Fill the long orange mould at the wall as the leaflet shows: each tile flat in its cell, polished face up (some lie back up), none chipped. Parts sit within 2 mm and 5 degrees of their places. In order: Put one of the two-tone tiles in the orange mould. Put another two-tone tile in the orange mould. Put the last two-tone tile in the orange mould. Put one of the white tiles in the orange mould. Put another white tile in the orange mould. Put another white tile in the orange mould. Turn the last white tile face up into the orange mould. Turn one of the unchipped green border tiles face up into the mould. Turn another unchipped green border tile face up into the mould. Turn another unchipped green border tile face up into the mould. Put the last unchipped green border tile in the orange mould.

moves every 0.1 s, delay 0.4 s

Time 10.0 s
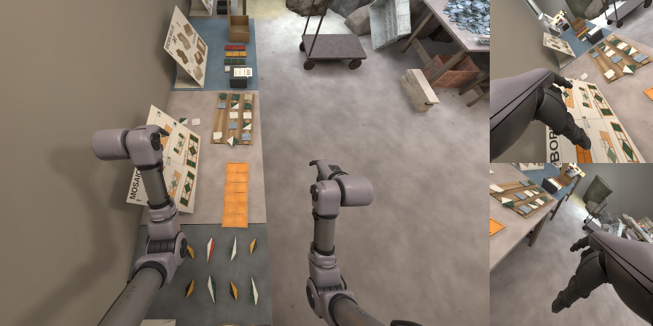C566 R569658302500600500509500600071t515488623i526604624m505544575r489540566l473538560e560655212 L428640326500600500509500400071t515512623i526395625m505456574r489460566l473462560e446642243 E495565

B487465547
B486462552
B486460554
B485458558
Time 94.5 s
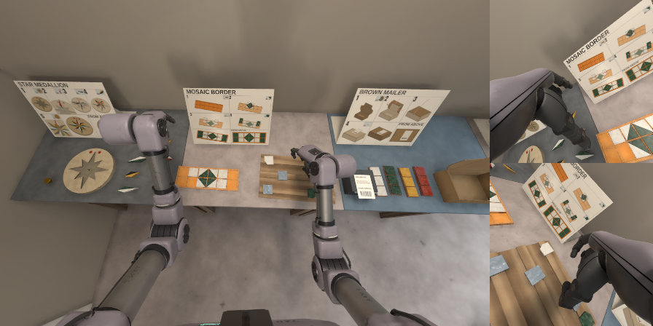C568 R564679317499600500458500591032t515514610i524579611m505543574r489540566l473538560e568652218 L433639330500600500503500400071t515512623i526395625m505456574r489460566l473462560e448641245 E498568

R535521477500517499500 Lt500489492i499511492
R534521478500517500500 Lt500489488i499510488
R534520479500518500500 Lt500494491i500504493
R534520479500517499500 Lt500496493i500504493
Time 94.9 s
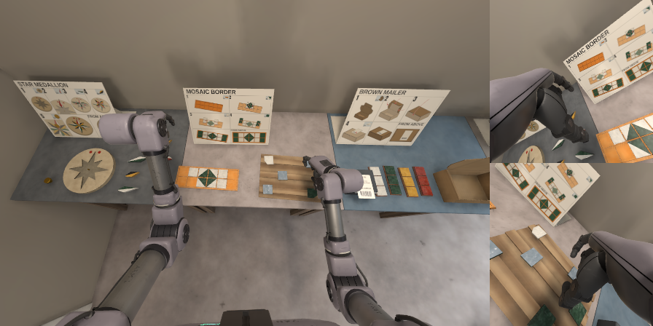C568 R577687308499600500480500598032t515514610i524579611m505543574r489540566l473538560e577652206 L433639330500600500503500400056t515502624i525406626m505456574r489460566l473462560e448641246 E498568

R533523479500517499500 Lt500498500i500503499l500500499
R530525480500515499500 Lt500490499i499511497m500500498r500500498l500500498
R519525487500509500500 Lt500499499i500501500m500500499r500499500l500500499
R508523495500504500500 Lt501494498i500505498m500500499r500500499l500500499
